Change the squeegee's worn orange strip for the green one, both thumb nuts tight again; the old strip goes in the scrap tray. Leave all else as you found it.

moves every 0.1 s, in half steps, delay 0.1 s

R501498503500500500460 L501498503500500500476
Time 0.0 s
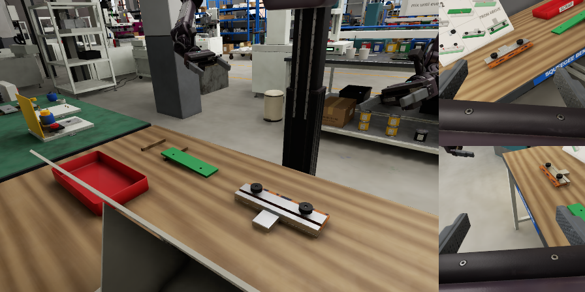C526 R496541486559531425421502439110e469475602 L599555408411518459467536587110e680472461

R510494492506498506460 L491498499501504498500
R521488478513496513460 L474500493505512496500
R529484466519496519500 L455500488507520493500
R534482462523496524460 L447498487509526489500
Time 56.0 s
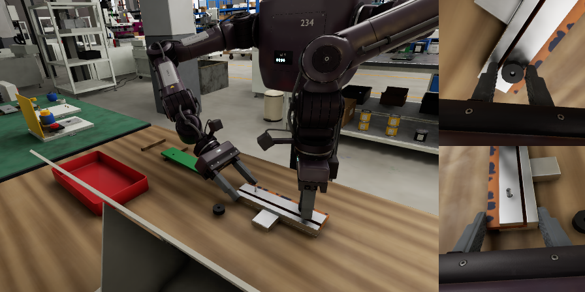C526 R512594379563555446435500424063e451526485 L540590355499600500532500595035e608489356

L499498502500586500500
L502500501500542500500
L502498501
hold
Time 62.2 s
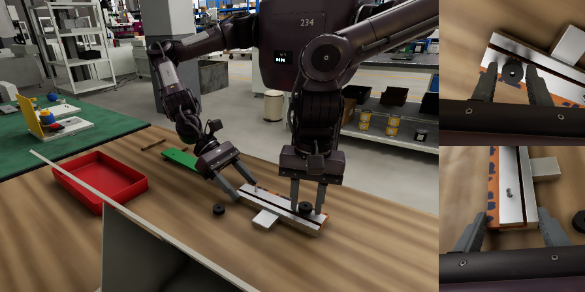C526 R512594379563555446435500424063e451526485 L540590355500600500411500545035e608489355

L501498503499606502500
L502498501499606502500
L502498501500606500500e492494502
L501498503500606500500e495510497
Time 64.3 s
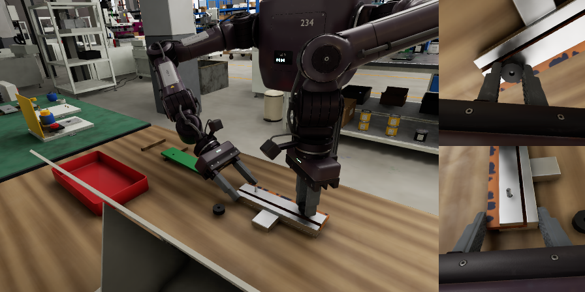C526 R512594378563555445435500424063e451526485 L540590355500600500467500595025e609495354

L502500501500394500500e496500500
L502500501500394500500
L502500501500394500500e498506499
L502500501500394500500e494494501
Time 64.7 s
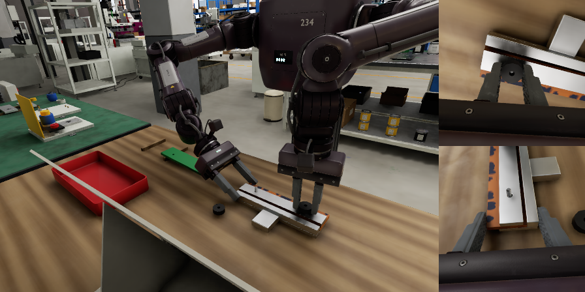C526 R512594378563555445435500424063e451526485 L540590355500600500409500541025e610496354

L502500501500394500500
L502500501500394500500e497510498
L503500499500394500500e494494501
L503500499500394500500
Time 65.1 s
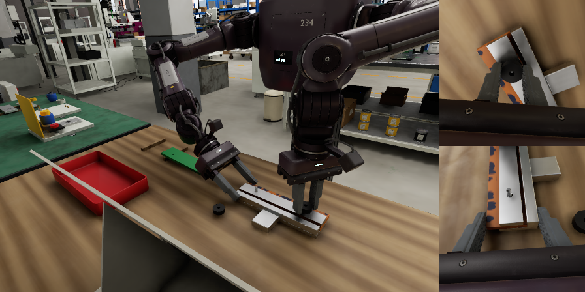C526 R512594378563555445435500424063e451526485 L540590355500600500408500462025e610497354

L502500501500394500500e496504500
L502500501501394498500e493494500
L502500501501394498500
L502500501500394500500e497510498
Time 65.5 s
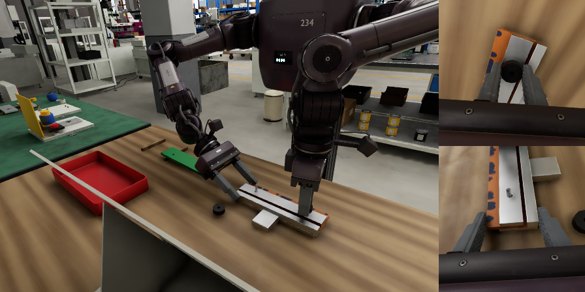C526 R512594378563555445435500424063e451526485 L540590355499600500464500407025e610495354

L502500501500394500500e496500500
L503500502500394500500e494494501
L503500502500394500500
L503500502503400499500e497514498
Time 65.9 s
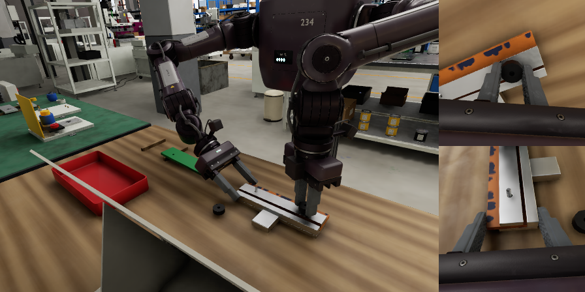C526 R512594378563555445435500424063e451526485 L540590355499600499544500410025e610496354

L502500501502426501500
L502500501500456500500
L502500501500472500500
L502500501500474500500
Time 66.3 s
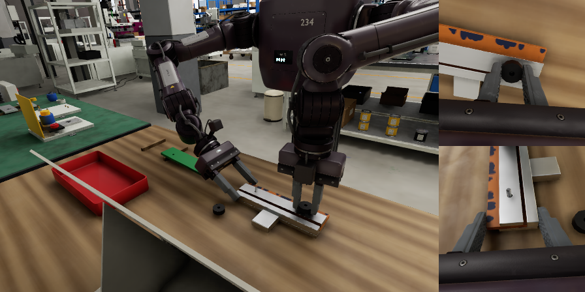C526 R512594378563555446435500424063e451526485 L540590355500600500585500448025e610498354

L502500501500474500500
L502500501500474500500
L500500504500474500500e498534496
L501500503500476500510e503568495
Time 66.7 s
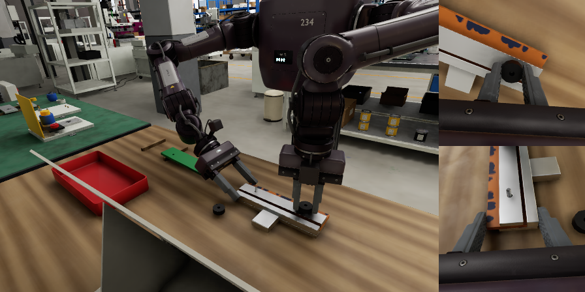C526 R512594378563555446435500424063e451526485 L540590355500600500594500466025e610499353

L502500501500486500500
hold
Le499512497
hold
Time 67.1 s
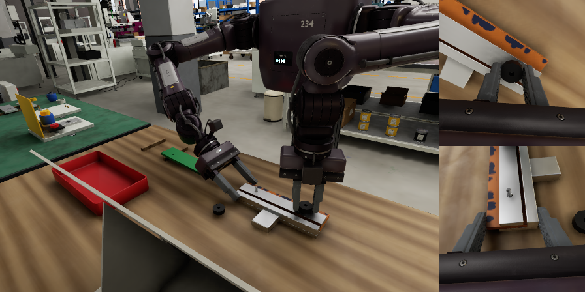C526 R512594378563555446435500424063e451527486 L540590355500600500597500477033e612507353

hold
L501498503500510500500e496490500
L500498504500550500500e490462501
L498498503499588502500e482432505
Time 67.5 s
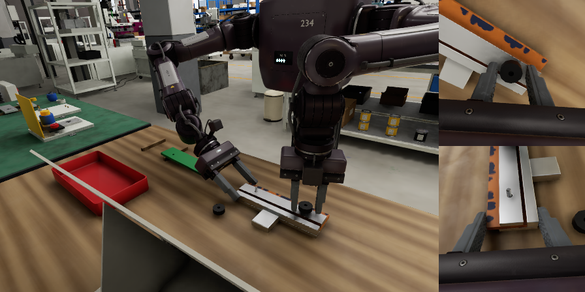C526 R512594378563555446435500424063e451526486 L540590354500600500597500476035e612508353

L499498502499604502500e483430508
L503496499500606500500
L502496501500606500500e488480504
L503500502500606500500
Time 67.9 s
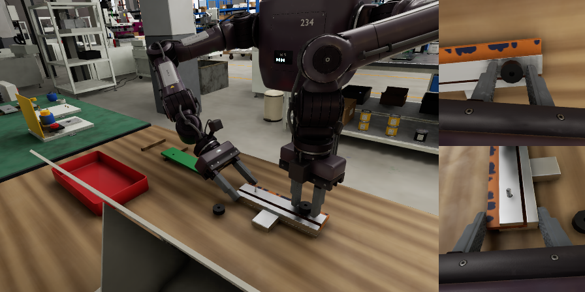C526 R512594378563555446435500424063e451526485 L540590355500600500554500416035e610496354

L501498503499606502500e492480505
L501498503500606500500e492490502
L502498501498606499500
L502500501497606501500
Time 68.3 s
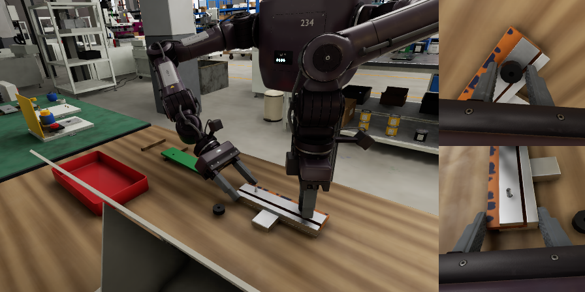C526 R512594378563555446435500424063e451526485 L540590355500600501475500403035e609492355

L501498503499606502500e490482505
L502498501500606500500
L502498501500606500500
L499498502500606500500e496502500
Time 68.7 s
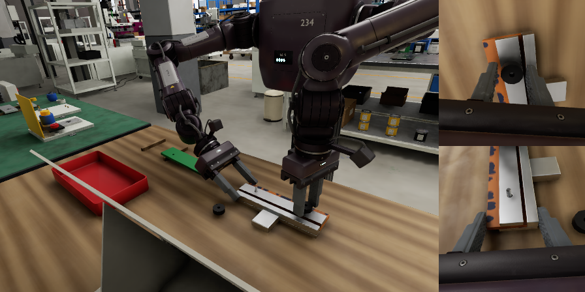C526 R512594378563555446435500424063e451526485 L540590355500600500413500451035e608489356

L501498503500606500500
L502500501499606502500e496502500
L501498503499606502500
L501498503500606500500e493498500
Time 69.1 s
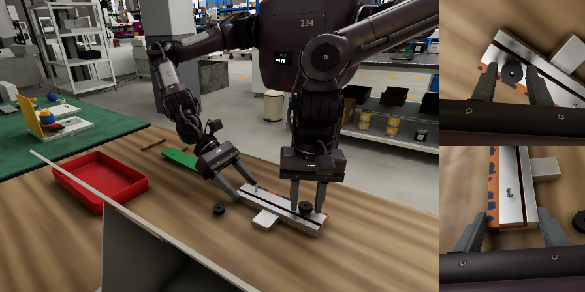C526 R512594378563555446435500424063e451526485 L540590355500600500405500531035e608489356

L501498503500606500500e497508498
L502500501499604502500
L502500501499606502500
L501498503500606500500e494504498
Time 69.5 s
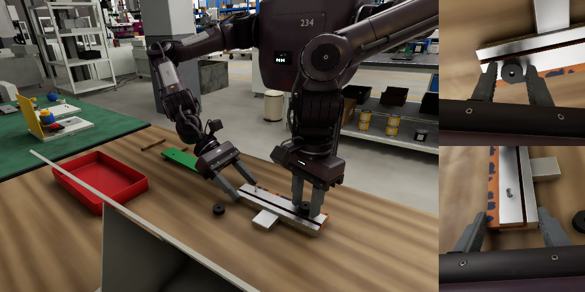C526 R512594378563555446435500424063e451526485 L540590355499600500457500590035e608489356

L501498503500606500500e498512496
L502498501500606500477
L502498501499606502500e496502500
L501498503499596502500
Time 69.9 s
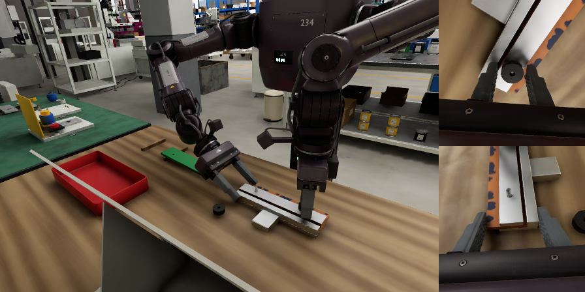C526 R512594378563555446435500424063e451526485 L540590355500600500536500593035e607489356

L503500502500556500500e496504500
hold
hold
hold
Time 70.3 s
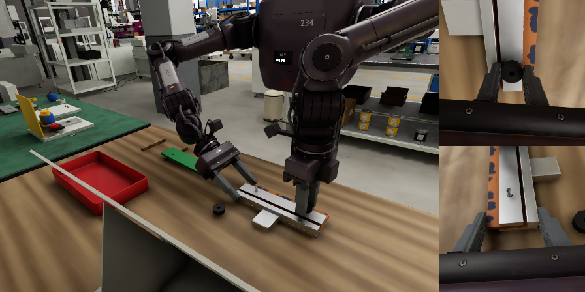C526 R512594378563555446435500424063e451526485 L540590355499600500573500568026e608489356

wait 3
L502498501500456500500
L502498501500410500500
L502498501500394500500
L502498501501394498500
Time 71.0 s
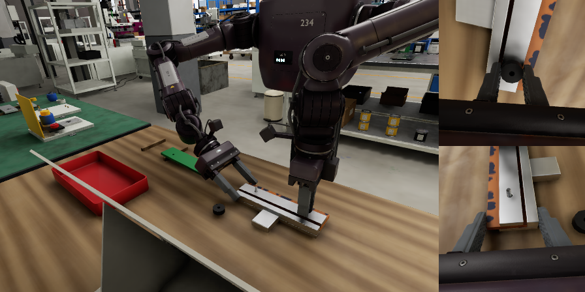C526 R512594378563555446435500424063e451526485 L540590355499600500555500583026e609491355

L502498501501394498500
L501498503500394500500e497510498
L502498501500394500500
L502498501501394498500
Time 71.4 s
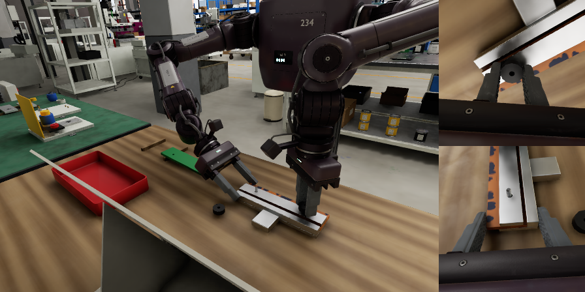C526 R512594378563555445435500424063e451526485 L540590355499600500468500595026e610495354

L502498501500394500500e493498500
L502498501500394500500
L502498501500394500500e498504499
L502498501500394500500e494496501
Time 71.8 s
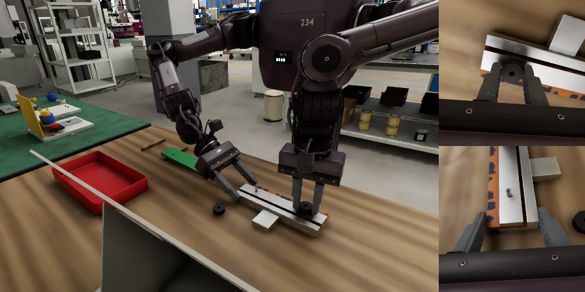C526 R513594378563555445435500424063e451526485 L540590355500600500409500541026e610496354

L502498501500394500500
L502498501500394500500e498504499
L502498501500394500500e494492501
L502498501500394500500
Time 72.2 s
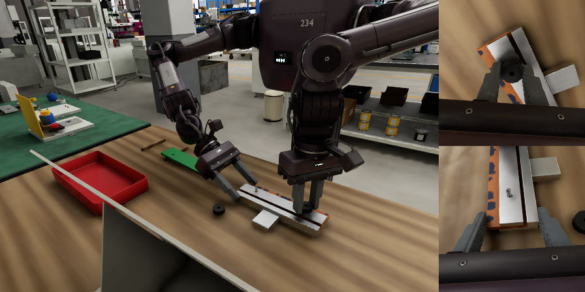C526 R513594378563555445435500424063e451526485 L540590355500600500408500462026e610496354

L502498501500394500500e497508498
L502498501500394500500e494492501
L502498501500394500500
L502498501500394500500e498506499
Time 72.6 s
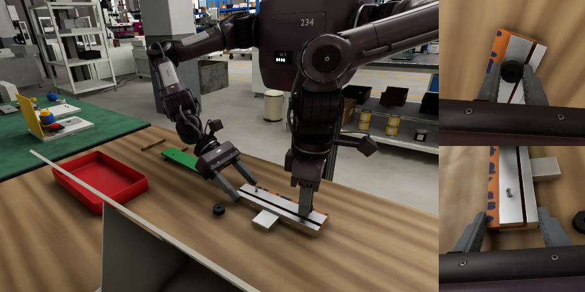C526 R513594378563555445435500424063e451526485 L540590355500600500464500407026e609495354

L502498501500394500500e496498500
L502498501500394500500e494492501
L503498502500394500500
L503498502500400500500
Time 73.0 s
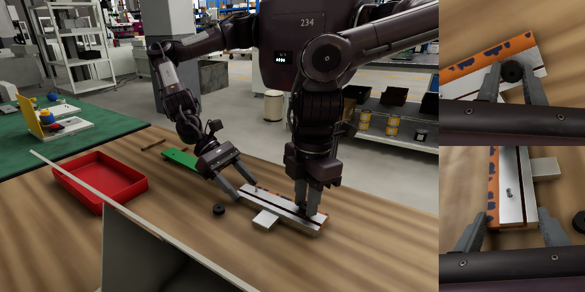C526 R513594378563555445435500424063e451526485 L540590355500600500544500410026e610495354

L502498501500428500500
L501498503500456500500e496500500
L501498503500470500500
L501498503500474500500
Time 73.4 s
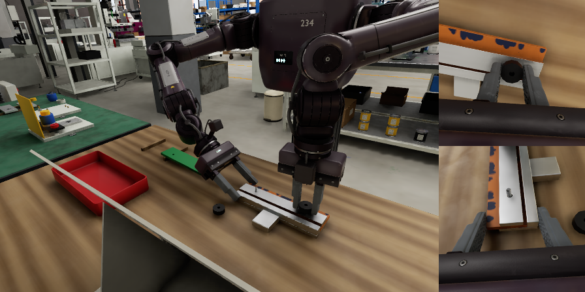C526 R513594378563555446435500424063e451526485 L540590355500600500585500448026e610497354

L501498503500474500500
L501498503500474500500
L500500504500474500500e502540494
L501500503500478500510e504572493
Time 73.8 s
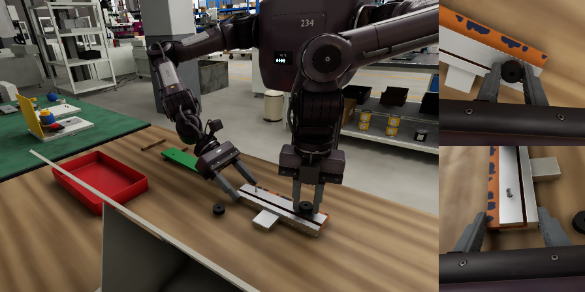C526 R513594378563555446435500424063e451526485 L540590355500600500594500466026e610498354

L502500501502486501508
Le501524498
hold
hold
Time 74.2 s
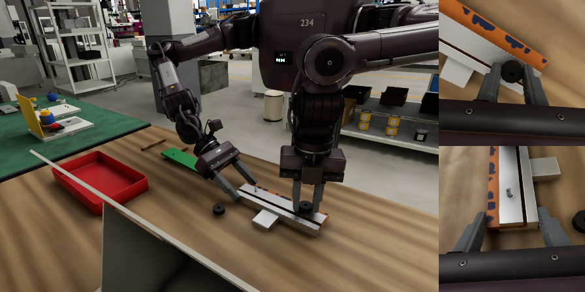C526 R512594379563555446435500424063e451526485 L540590355500600500597500477026e612508353

hold
L501496503500512500500e496490500
L501496503500550500500e492458502
L501498503499588502500e484432506
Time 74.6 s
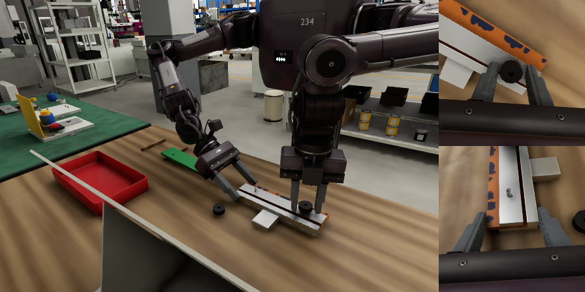C526 R512594379563555446435500424063e451526485 L540590355500600500596500474034e612508353

L500498500499604502500e483434508
L502498501500606500500
L502498504500606500500e488478504
L502498501499606502500
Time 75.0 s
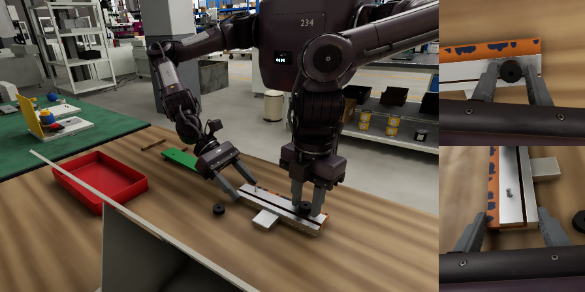C526 R512594379563555446435500424063e451526485 L540590355500600500554501416034e610496354

L500498500499606502500
L502500501498606499500
L501498503498606499500
L501498503500606500500
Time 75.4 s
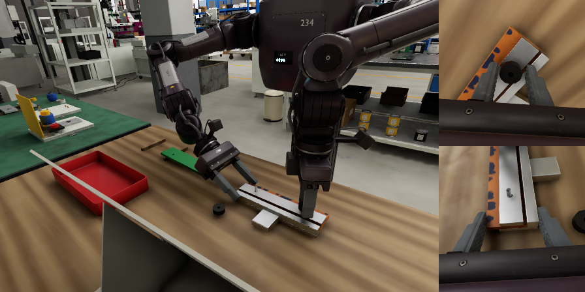C526 R512594379563555446435500424063e451526485 L540590354500600500475500403034e609492355

L502498501499606502500
L502498501499604502500e490480505
L501498503500604500500
L501498503500606500500e493500500
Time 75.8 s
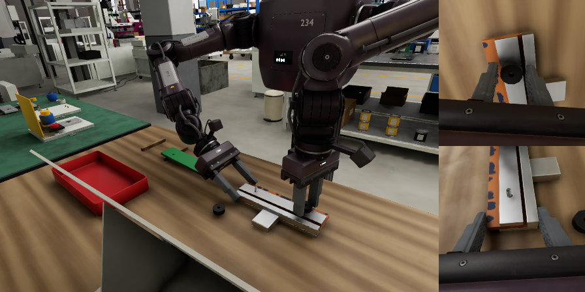C526 R512594379563555446435500424063e451526485 L540590355499600500418499443034e608489355

L502500501500606500500
L502500501499606502500e496504500
L502498501499606502500
L502498501500606500500
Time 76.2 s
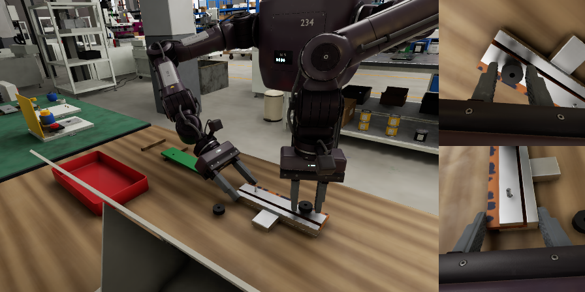C526 R512594379563555446435500424063e451526485 L540590355500600500405499530034e608488356

L501498503500606500500e497508498
L501498503499606502500
L502500501499606502500e496502500
L502498501500606500500e491504499
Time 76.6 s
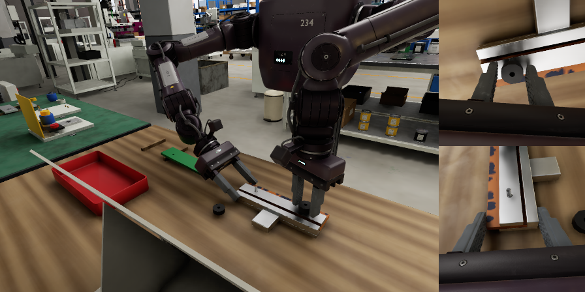C526 R512594379563555446435500424063e451526486 L540590355499600500456499590034e608489356

L501498503500606500500e497508498
L501498503499606502477
L502498501499606502500e496502500
L502498501498596499500
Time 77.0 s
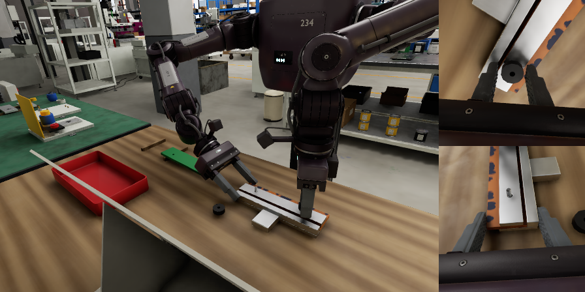C526 R512594379563555446435500424063e451526486 L540590355499600500536500593034e608489356

L502500501500556500500
L501500503500518500500
hold
hold
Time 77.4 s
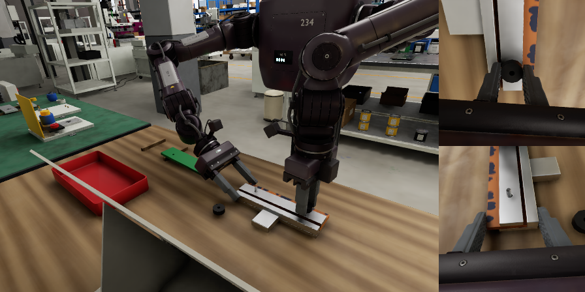C526 R512594378563555445435500424063e451526485 L540590355500600500573500568026e608488356

hold
hold
L501500503500454500500
L501500503500410500500
L501500503500394500500
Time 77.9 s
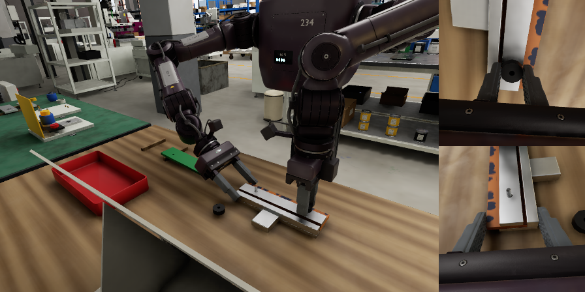C526 R512594378563555445435500424063e451526485 L540590355500600500555500583026e608489355

L501500503500394500500
L502500501500394500500
L500500500500394500500
L500500500500392500500
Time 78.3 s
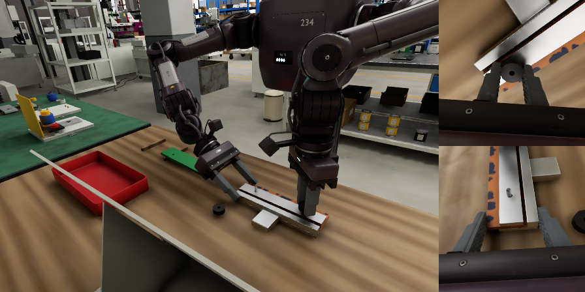C526 R512594378563555445435500424063e451526485 L540590355500600500478500597026e609494354

L500500500500394500500e497508498
L500500500500394500500e494492501
L500500500500394500500
L502500501500394500500e498506499
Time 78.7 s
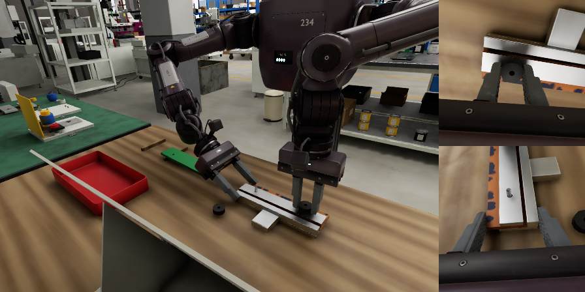C526 R512594378563555445434500425063e451526485 L540590355500600500414500551026e609495354

L502500501502392501500e497496501
L502500501500394500500
L503500499500394500500e498506499
L503500499500394500500e497496501
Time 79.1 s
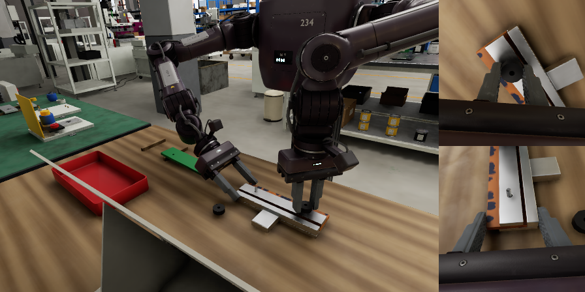C526 R512594378563555445434500424063e451526485 L540590355500600500404500472026e609496354

L503500499500394500500e494494501
L503500499500394500500
L504500500500392500500e496504500
L504500500500394500500e494494501
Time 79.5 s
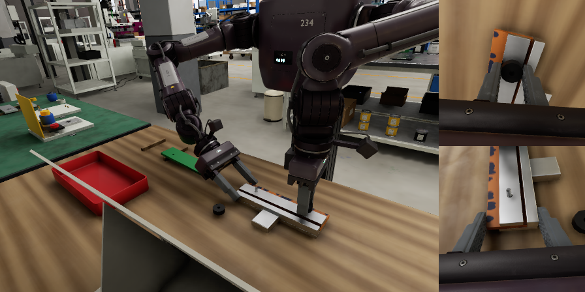C526 R512594378563555445434500424063e451526485 L540590355499600500455500411026e610496354

L503500502500394500500
L503500502501394498500e494506498
L503500502501394498500e493496500
L503500502500394500500
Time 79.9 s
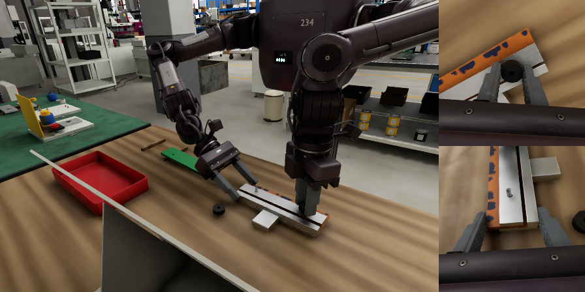C526 R512594378563555445435500424063e451526485 L540589355500600500534500406026e610496354

L503500502500400500500
L503500502500428500500e498506499
L502500504500458500500
L502500504501470498500
